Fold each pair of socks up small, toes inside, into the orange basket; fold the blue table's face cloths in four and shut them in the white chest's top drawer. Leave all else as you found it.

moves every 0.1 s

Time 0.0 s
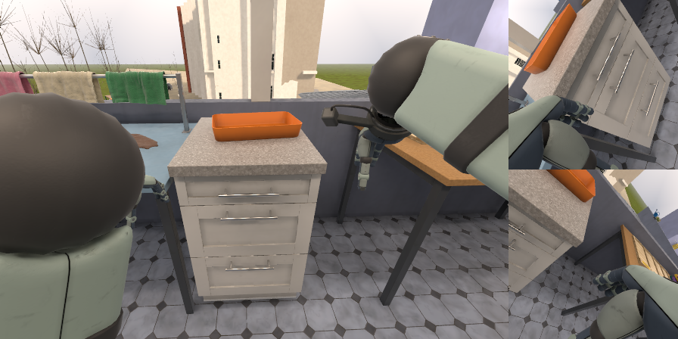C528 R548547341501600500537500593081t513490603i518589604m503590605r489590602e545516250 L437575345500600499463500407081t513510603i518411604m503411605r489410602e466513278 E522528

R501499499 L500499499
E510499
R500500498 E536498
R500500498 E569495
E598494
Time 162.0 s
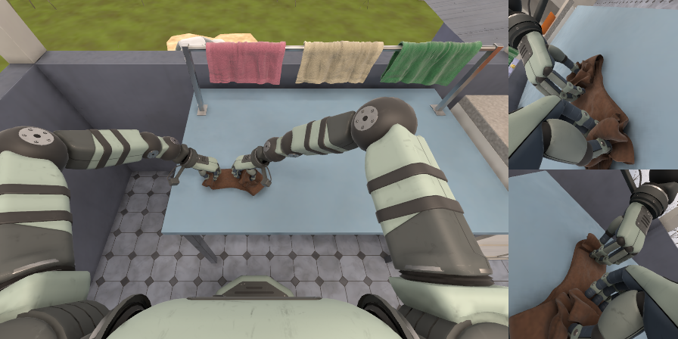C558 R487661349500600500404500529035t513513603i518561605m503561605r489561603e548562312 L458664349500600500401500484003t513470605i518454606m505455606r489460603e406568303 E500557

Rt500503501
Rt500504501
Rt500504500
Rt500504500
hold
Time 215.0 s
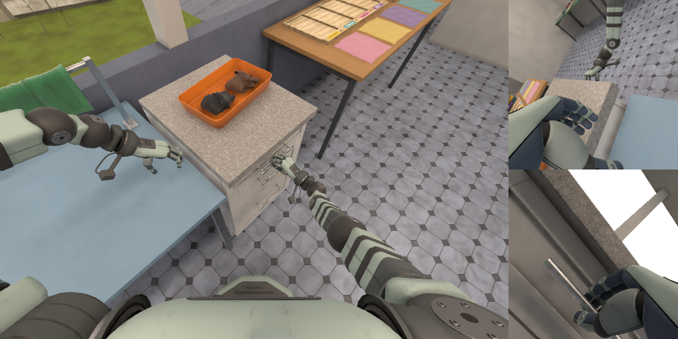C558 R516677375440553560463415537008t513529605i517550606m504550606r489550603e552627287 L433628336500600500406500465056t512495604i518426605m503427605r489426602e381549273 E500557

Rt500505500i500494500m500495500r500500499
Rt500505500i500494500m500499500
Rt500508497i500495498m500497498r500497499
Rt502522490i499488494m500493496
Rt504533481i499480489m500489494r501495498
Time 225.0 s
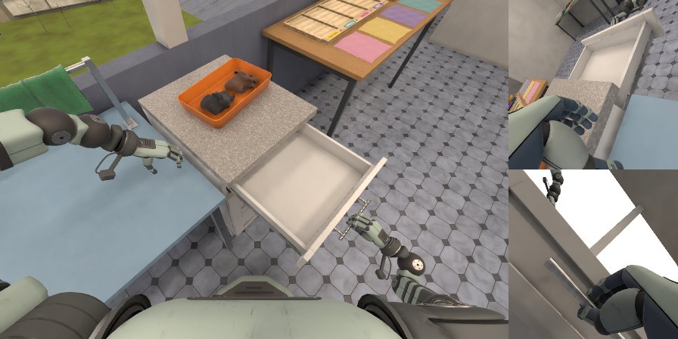C558 R579678311438552559464414537000t513534603i518545605m503544604r490548602e593629244 L433628336500600500406500465056t512495604i518426605m503427605r489426602e380549273 E500557

R505496494
hold
R502496497
hold
hold
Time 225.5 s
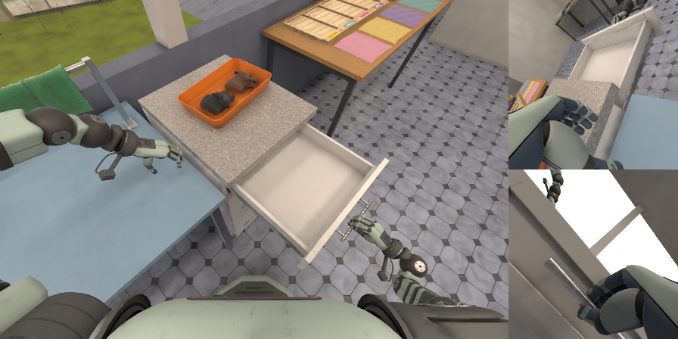C558 R580678310438552560464414537000t513534603i518545605m503544604r490548602e594629243 L433628336500600500406500465056t512495604i518426605m503427605r489426602e380549273 E500557

hold
R499499499500500500500
hold
hold
hold
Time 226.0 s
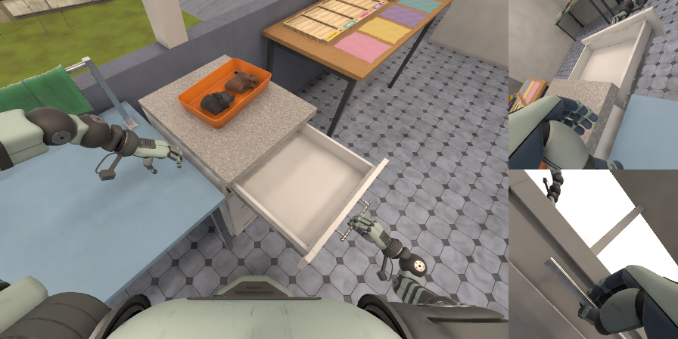C558 R580679311438552559464414537000t512535603i518545604m503544604r490548602e593630244 L433628336500600500406500465056t512495604i518426605m503427605r489426602e380549273 E500557

R499499499
hold
hold
hold
Rt504523488i499486493m501495497r500497499
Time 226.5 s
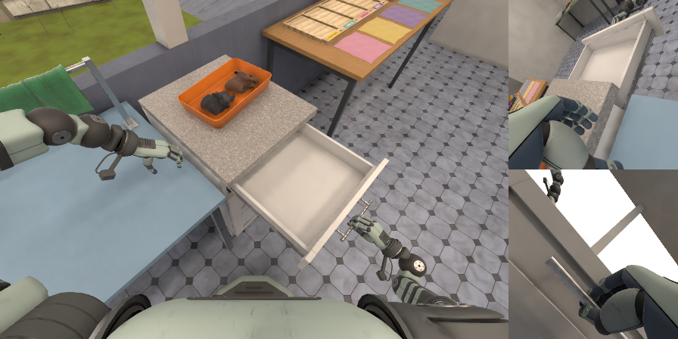C558 R580679311438552559464414537000t512536603i518544604m503543604r490547602e593630244 L433628336500600500406500465056t512495604i518426605m503427605r489426602e380549273 E500557

Rt501507497i500496498m500499499r500499500
Rt500499500i501500500m500501500r500501500
Ri502500500
Rt501500500i501501500m500501500r500502500
Rt500500499m500501500
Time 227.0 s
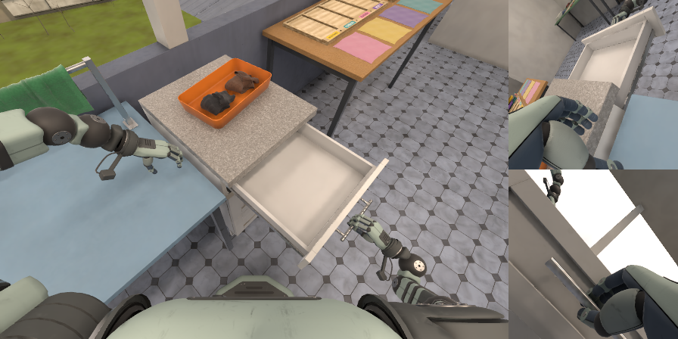C558 R580679311438552559464414537000t512533603i518546604m503545604r489549602e593630244 L433628336500600500406500465056t512495604i518426605m503427605r489426602e380549273 E500557

Rt500498500i501503500m500504500r500504500
Rt500493500i500509500m500510500r500507500
Rt501487501i500512501m500513501r500509500
Rt501486501i499513501m500513501r500510500
Rt500487501i500512501m500512501r500511500
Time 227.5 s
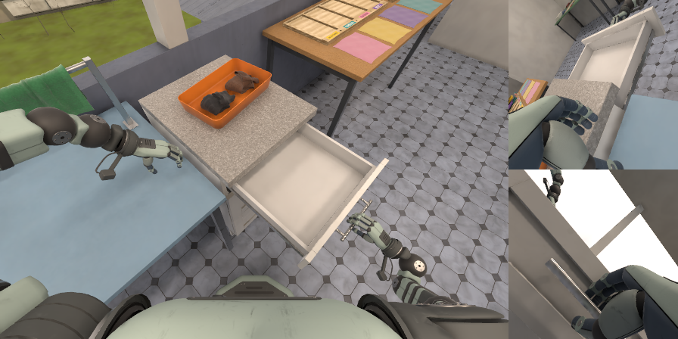C558 R580678311438552560464414537028t513520604i518560605m503560605r489560602e594630244 L433628336500600500406500465056t512495604i518426605m503427605r489426602e381549274 E500557

Ri500507500
hold
hold
hold
hold
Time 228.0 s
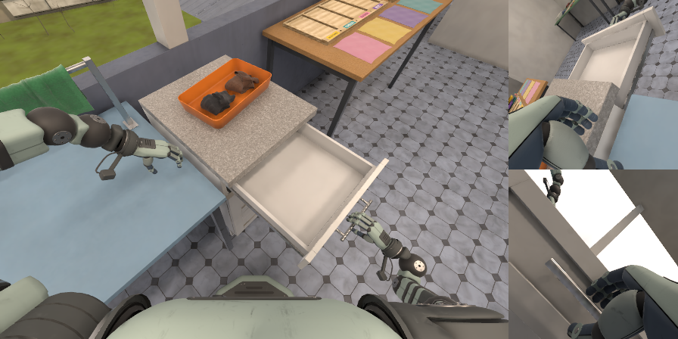C558 R580678311438552560464414537039t512514604i518565605m503566605r489566602e594630244 L433628336500600500406500465056t512495604i518426605m503427605r489426602e381549274 E500557

hold
hold
hold
hold
hold
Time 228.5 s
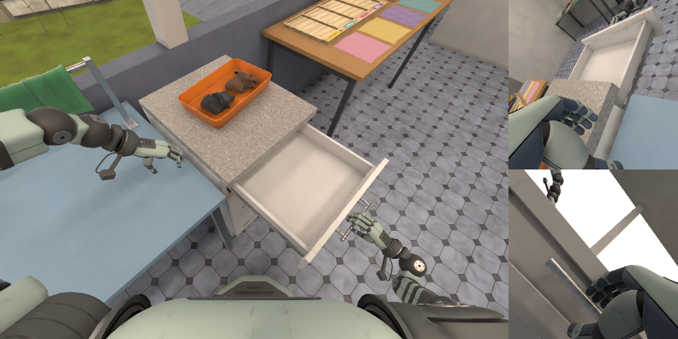C558 R580678311438552560464414537039t512514604i518565605m503566605r489566602e594630244 L433628336500600500406500465056t512495604i518426605m503427605r489426602e381549274 E500557

hold
hold
hold
hold
hold
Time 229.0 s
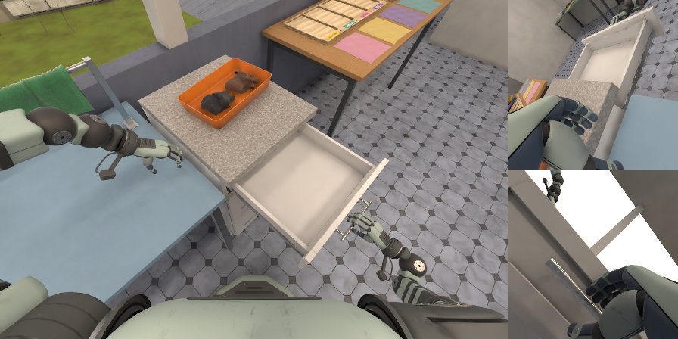C558 R580678311438552560464414537039t512514604i518565605m503566605r489566602e594630244 L433628336500600500406500465056t512495604i518426605m503427605r489426602e381549274 E500557

hold
hold
hold
hold
R500500499501500500500
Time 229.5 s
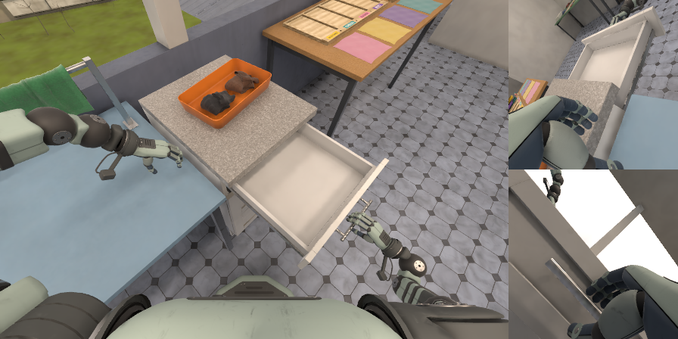C558 R580678311438552560464414537039t512514604i518565605m503566605r489566602e594630244 L433628336500600500406500465056t512495604i518426605m503427605r489426602e381549274 E500557

R499501500
hold
hold
R502498497m500499500r500499500 L500499499t500499500i500502500r500501500
R509491490t501497500i500503500m500503500r500503500e513491490 L501496500501497500500t500497500i500503500m500501500r500502500
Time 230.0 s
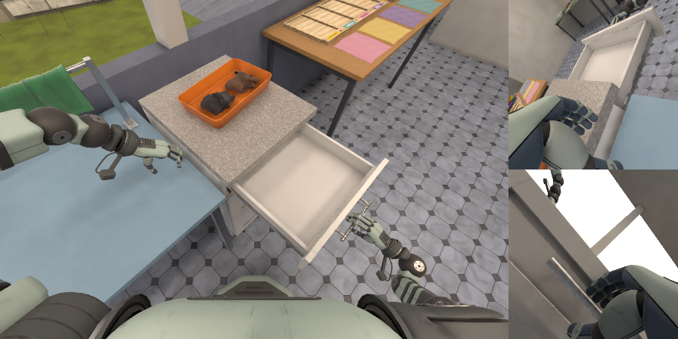C558 R580678310438551560464414536039t512513604i518565605m503565605r489566602e593630244 L433627336500600500407500464055t512494604i518427605m503427605r489427602e381549273 E500557

R516485483t501493500i500506500m500506500r500506500e522482482 L502493502501495499500t501492500i500505500m500502500
R518481481t500494500e524479480 L503490502502493499500t500499500i500501500
R515480485501500499500t500496500e523477484 L504489502502492499500
R510477494499502497500e533463494 L504489503502492499500
R505474500495505496500e540447505 L503489504502492498500
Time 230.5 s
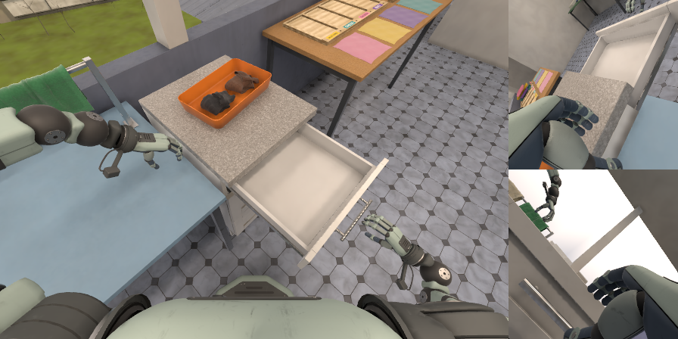C557 R588668305441554560462416538051t513507605i518571605m503571605r489572602e607617236 L435622338502600503412503452051t513492604i518429605m503428605r489428602e379549271 E500557

R504471502493507494500 L503489505502491498500
R504468502492508493500 L504487505502490498500
R502465503491508493500 L504486504502489499500
R500463504491508493500 L504486504503489499500
R498462505492508493500 L504486504503489498500
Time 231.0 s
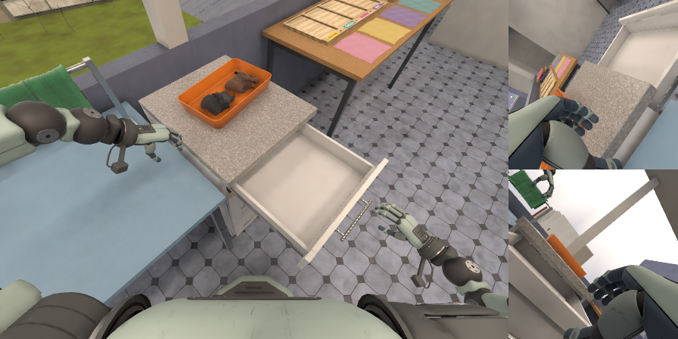C558 R590651306458570558459428557051t513507605i518571605m503571605r489572602e622582240 L437616341504600508423508436051t512493604i518429605m503428605r489428602e378548269 E500557

R495462507492509494500 L504485505503488498500
R491463512492510496500 L505485506503488498500
R488463517493510497500e495453505 L505485506503488498500
R484464523493510497500e493459506 L505485505503488498500
R480465528493510497500e492464504 L505484505503488498500
